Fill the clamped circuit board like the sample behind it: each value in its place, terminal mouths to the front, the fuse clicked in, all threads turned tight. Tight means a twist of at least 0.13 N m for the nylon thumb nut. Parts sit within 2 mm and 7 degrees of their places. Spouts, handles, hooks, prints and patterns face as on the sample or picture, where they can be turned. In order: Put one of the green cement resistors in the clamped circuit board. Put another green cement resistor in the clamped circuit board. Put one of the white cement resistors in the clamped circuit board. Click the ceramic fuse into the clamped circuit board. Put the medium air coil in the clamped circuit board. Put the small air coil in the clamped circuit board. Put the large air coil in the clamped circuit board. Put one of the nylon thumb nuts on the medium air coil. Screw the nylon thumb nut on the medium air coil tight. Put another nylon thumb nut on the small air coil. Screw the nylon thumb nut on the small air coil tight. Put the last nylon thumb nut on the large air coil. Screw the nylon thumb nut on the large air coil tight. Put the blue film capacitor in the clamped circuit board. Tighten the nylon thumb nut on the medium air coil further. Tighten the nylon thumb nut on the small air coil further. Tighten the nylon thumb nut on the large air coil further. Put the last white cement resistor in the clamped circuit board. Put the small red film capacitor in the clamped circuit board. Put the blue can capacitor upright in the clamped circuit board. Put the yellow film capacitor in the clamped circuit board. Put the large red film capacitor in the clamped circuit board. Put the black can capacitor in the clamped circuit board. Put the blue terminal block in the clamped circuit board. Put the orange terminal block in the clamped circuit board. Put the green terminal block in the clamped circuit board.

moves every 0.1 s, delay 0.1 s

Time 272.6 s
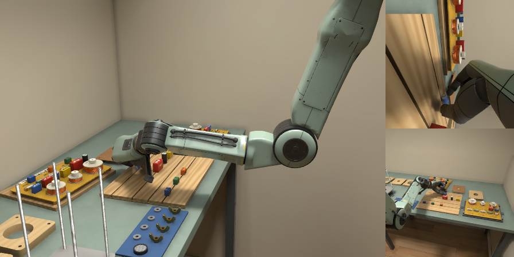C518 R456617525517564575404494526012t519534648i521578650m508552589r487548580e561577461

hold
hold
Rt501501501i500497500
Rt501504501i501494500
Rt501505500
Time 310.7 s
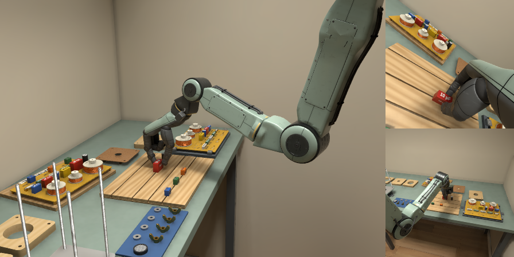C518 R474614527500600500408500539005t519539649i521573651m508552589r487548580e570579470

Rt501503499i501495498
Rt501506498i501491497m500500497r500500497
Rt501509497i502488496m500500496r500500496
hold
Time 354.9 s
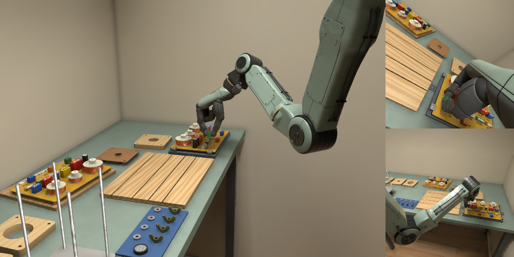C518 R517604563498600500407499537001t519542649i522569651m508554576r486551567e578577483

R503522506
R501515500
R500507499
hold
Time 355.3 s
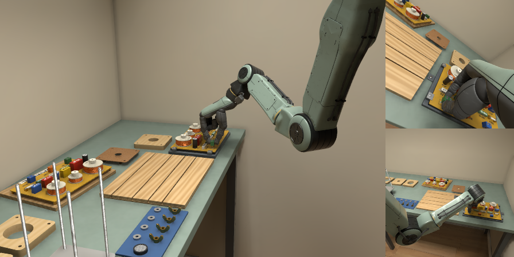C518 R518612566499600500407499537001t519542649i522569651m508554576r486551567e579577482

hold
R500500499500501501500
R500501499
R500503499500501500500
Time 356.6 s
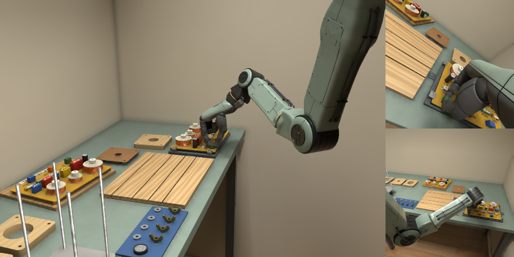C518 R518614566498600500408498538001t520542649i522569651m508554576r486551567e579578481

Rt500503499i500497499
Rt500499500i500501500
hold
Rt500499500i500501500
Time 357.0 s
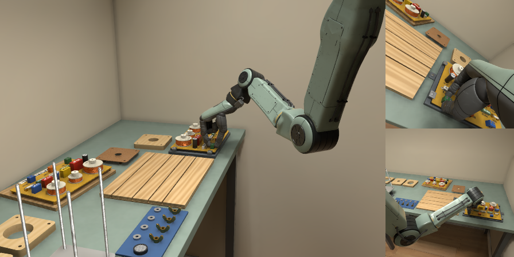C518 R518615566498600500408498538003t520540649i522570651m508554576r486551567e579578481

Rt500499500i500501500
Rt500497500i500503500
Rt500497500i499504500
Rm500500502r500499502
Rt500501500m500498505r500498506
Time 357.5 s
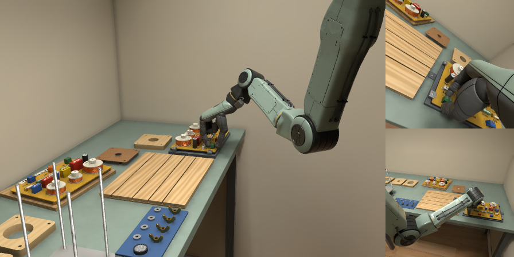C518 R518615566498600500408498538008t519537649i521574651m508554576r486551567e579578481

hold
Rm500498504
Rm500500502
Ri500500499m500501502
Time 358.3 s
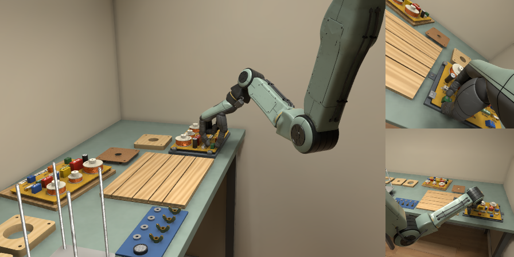C518 R518613566498600500407498538006t520538649i521574650m508553584r487549574e579577481

R500473501500498500500m500499504r500499505
R500464504m499500503r500500503
R499460513500498499500m499500503
R499459523500498499500
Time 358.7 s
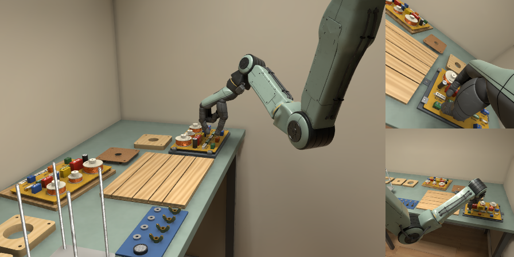C518 R518598568498600501406498535005t520538649i521574650m508552588r487548579e577575488

R499461531499498500500
R499464535499498500500
R500465536500498499500
R500465535500498499500
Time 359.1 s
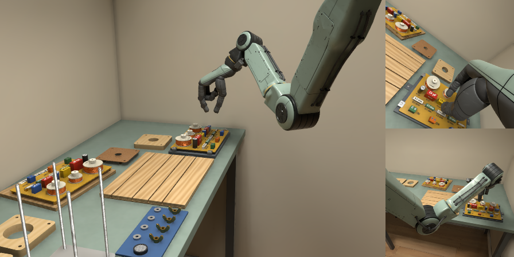C518 R518582583499600500405499532005t520538649i521574650m508552589r487548579e572566507

R499467532500498500500
R499471528500498500500
R500479521
R500486514501499500500
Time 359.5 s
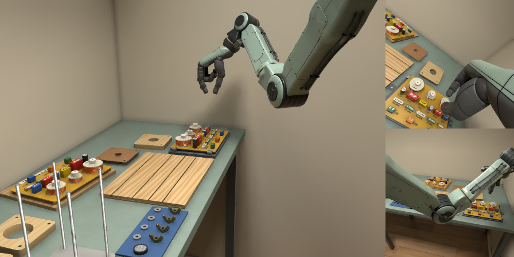C518 R517570595500600499404500530005t520538649i521574650m508552589r487548579e570557519

R500493506501499500500
R500497501
R500500500
hold
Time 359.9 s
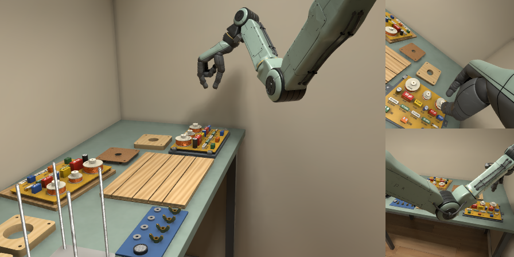C518 R518568597500600500404500529005t520538649i521574650m508552589r487548579e569554523

hold
hold
hold
hold
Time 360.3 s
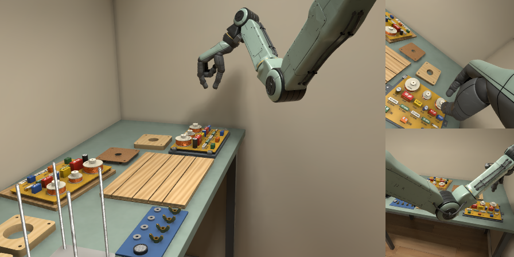C518 R518568597500600500404500529005t520538649i521574650m508552589r487548579e569554523

hold
hold
hold
hold
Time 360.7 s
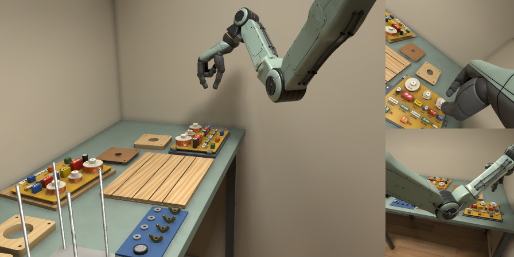C518 R518568597500600500404500529005t520538649i521574650m508552589r487548579e569554523

done
